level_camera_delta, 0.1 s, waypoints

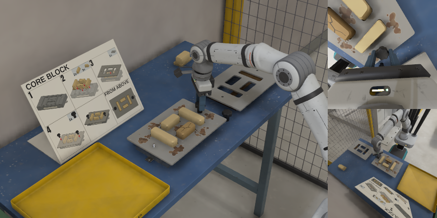R 130 1041 1436, 0 100 0, -20 0 98, 37. Base. Camera 1124, 0 59 80, 100 1 0

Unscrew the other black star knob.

R501499500500438500464 B500500500
